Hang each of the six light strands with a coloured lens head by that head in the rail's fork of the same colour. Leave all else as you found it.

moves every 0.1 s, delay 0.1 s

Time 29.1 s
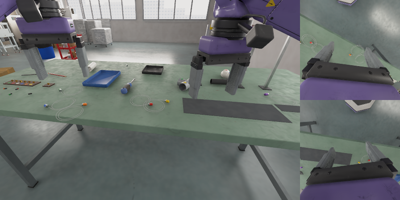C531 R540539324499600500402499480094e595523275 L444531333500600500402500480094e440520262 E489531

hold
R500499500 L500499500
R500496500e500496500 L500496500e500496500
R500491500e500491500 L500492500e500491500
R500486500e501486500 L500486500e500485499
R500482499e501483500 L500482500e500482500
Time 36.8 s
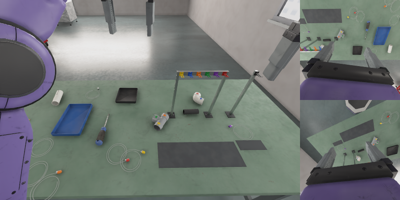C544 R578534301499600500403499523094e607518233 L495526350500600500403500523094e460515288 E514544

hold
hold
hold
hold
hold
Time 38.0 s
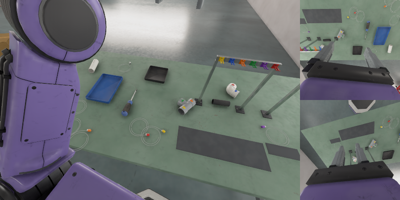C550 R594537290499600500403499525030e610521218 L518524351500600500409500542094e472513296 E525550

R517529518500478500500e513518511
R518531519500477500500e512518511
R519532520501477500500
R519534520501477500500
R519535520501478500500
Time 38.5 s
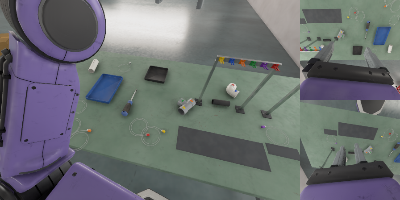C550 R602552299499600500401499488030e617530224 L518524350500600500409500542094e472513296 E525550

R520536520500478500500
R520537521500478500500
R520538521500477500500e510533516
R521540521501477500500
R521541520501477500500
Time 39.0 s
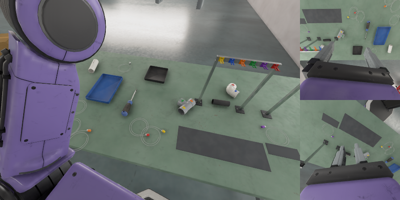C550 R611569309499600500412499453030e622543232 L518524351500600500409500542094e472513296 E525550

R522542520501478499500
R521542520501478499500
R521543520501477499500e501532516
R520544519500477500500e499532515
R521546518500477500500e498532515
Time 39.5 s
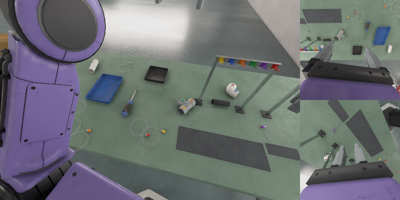C550 R621589319499600500435500424030e624558239 L518524351500600500409500542094e472513296 E525550

R521546518501478500500e498530513
R521547518501478499500e495529513
R520547516501477499500e493527514
R519547515501477499500e492527514
R519547515501477500500
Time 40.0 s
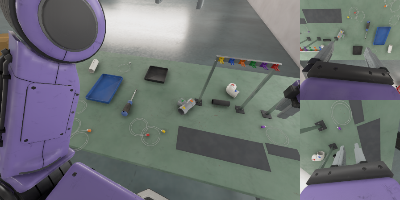C550 R631611327499600500466499406030e622572246 L518524351500600500409500542094e472513296 E525550

R519548514501478499500
R518547512501478499500
R515540509501481499500
R511529506501486499500
R506516504501492499500
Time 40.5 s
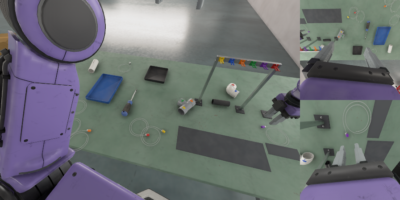C550 R640633332499600499501499400030e617582252 L518524351500600500409500542094e472513296 E525550

hold
hold
R500499500500500500500
hold
hold
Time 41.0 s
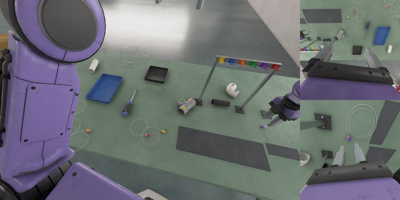C550 R642637333500600500509500400030e616583254 L518524351500600500409500542094e472513296 E525550

R501508501
R501516502
R502523502500499500500e494510504
R502523501e494513503
R501522501e495510502
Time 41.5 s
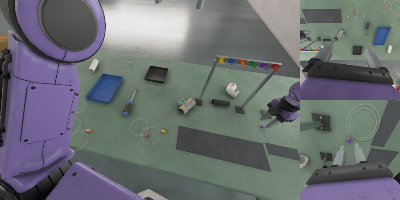C550 R642642334500600500509500400030e614584255 L518524351500600500409500542094e472513296 E525550

R500519500e496508501
R500515500
R500511500
hold
hold
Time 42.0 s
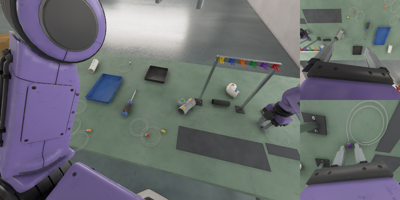C550 R643650334500600500509500400030e612588256 L518524351500600500409500542094e472513296 E525550

R500500500
R500500500500500499470
hold
hold
hold
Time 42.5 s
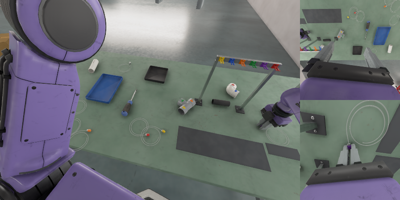C550 R643651334501600500510500400011e612588256 L518524351500600500409500542094e472513296 E525550

R500498500
R500492500
R500484500
R500471500
R500462499
R500459499
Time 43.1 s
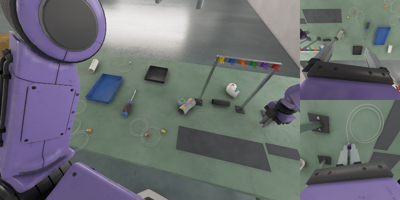C550 R643644334501600500510500400011e614586255 L518524351500600500409500542094e472513296 E525550

R499465499
R500478499
hold
hold
hold
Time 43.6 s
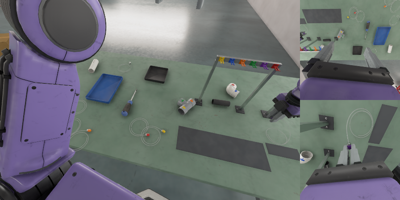C550 R643632334501600500510500400011e616580255 L518524351500600500409500542094e472513296 E525550

hold
R496487500504502502500e506502493
R492474500507505505500
R488460500511508508500
R485453500513510510500
R481451501514512511500
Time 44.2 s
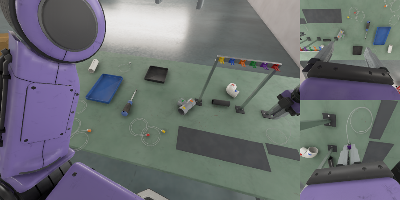C550 R640624334496600508504508400011e619580250 L518524350500600500409500542094e472513296 E525550

R479452502514513511500e514492477
R478456503513513512500e511495480
R478458504513514512500e509497481
R478461504512514512500e508497482
R478463503512515512500e507498482
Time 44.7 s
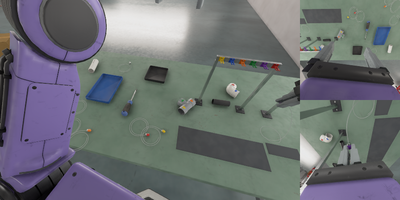C550 R631602335483593532480528406011e625576239 L518524351500600500409500542094e473513296 E525550

R478465502511514512500
R478467502511514513500
R478468502511514513500
R478469502511515513500
R478471502511515512500e506495480
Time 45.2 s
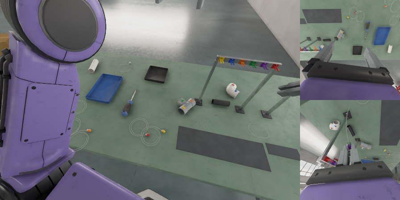C550 R621586337476581553453538421011e629575231 L518524351500600500409500542094e472513296 E525550

R479473502511514512500
R479474501512514513500
R481476502512514513500
R483478502512513513500
R485481503511513513500
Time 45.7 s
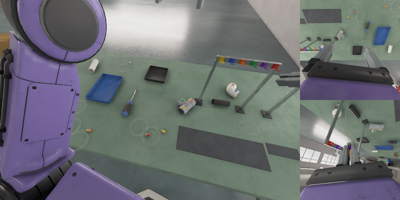C550 R611573337477565572428539442011e631573222 L518524351500600500409500542094e473513296 E525550

R487483504512513513500
R489487506512512513500
R492490508513512513500
R495494510513512514500
R499497512514511514500e500511494
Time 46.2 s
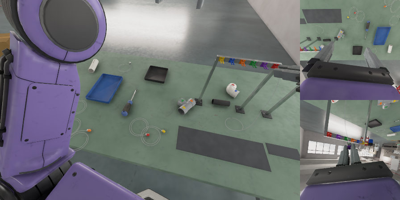C550 R605566340482545587411530466011e632574216 L518524351500600500409500542094e473513296 E525550

R503501513514510513500
R506504515514510513500
R509507516515510513500
R510509516516509513500
R511510515516507513500
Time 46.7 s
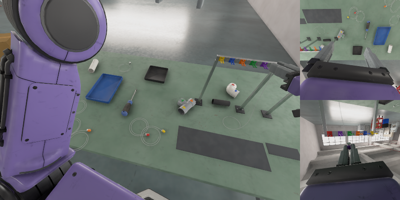C550 R607566346490521597402514487011e631579215 L518523350500600500409500542094e473513296 E525550

R510507511514505511500e496522503
R508505507511504508500e496519502
R505502503e497513502
Re498508501
hold
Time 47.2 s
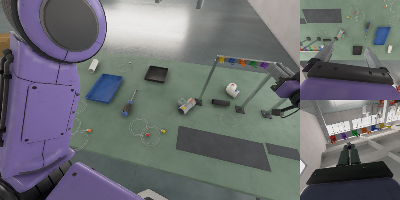C550 R611569351496501600400500496011e630588216 L518523351500600500409500542094e472513296 E525550

hold
hold
hold
R501500502
R502501504501500500500
R502501507
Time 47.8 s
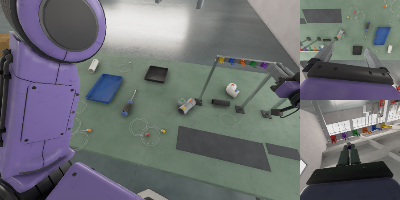C550 R611569351497501600400500497011e629589216 L518524351500600500409500542094e472513296 E525550

R502501509
R502500511
R502500510
R502500510
R502500509
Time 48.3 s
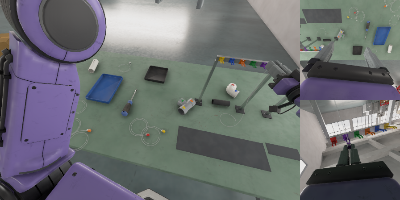C550 R612570355497500600400500497011e629590220 L518524351500600500409500542094e472513296 E525550

R502502507
R501503505
R501502503
hold
hold
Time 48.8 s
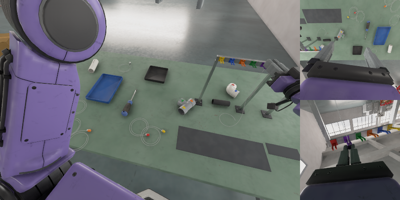C550 R613571358497500600400500497011e628590223 L518524351500600500409500542094e472513296 E525550

hold
hold
R500501500
R500502500500500500511
hold
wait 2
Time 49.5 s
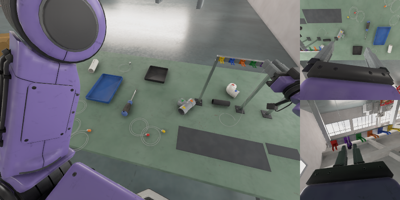C550 R613571359497500600400500497022e628590223 L518524351500600500409500542094e472513296 E525550

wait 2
R500499494
R501497486
R501496473
R498499466499500500508
R482508471494498498500
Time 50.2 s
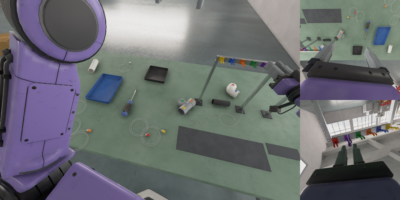C550 R613571354497500600400500497022e629589218 L518524350500600500409500542094e472513296 E525550

R464520483487496496500
R449529491483493493500
R444533493481492492500
R444534492481491491500
R446532490481491490500
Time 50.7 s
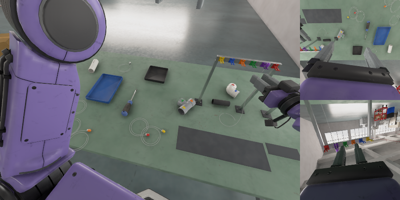C550 R597580345491519598401506489030e631585214 L518524350500600500409500542094e472513296 E525550

R447532489482491490500
R448532490482491490500e495502529
R449532491483490490500
R451531491483490489500
R453530490483490489500
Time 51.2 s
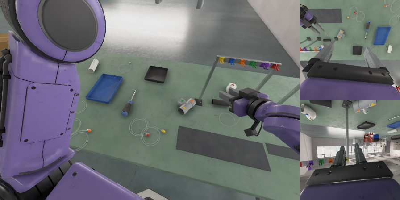C550 R572595341483548586405516472030e629585226 L518524350500600500409500542094e472513296 E525550

R455530489483490489500
R457530490483490489500e485499538
R459529490483490489500e482499539
R460528490483490490500e479498539
R462528490483490490500
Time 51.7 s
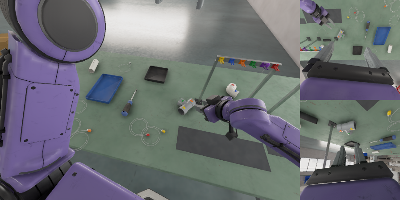C550 R551609336481572567415522452030e622584243 L518524351500600500409500542094e472513296 E525550

R464528490483490490500
R466527490483490490500
R468526490483490490500e470495534
R470525491483491490500e468496532
R472525491482491491500e466497530
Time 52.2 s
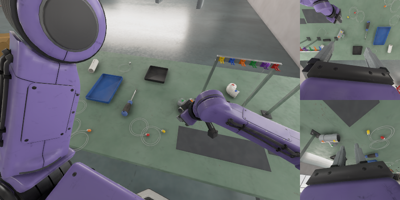C550 R535622331486590541428519433030e610581260 L518524351500600500409500542094e472513296 E525550

R474524491482492491500e465496528
R477523491481492491500e464497525
R479522491482493492500
R484518493484494494500
R488513495488496496500
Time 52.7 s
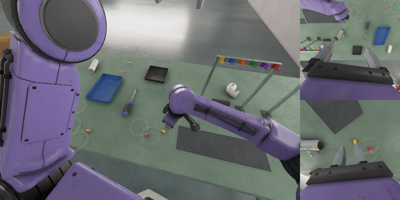C550 R523634327496599511440507420030e594580273 L518524351500600500409500542094e473513296 E525550

R494507497494498498500
R498503498498499499500
hold
hold
hold
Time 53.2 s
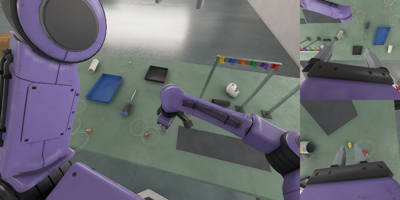C550 R520638325500600500444500417030e587579276 L518524351500600500409500542094e472513296 E525550

R500507501
R500515502
R501521502e498513499
R501522501e497515499
R500521500e497514499
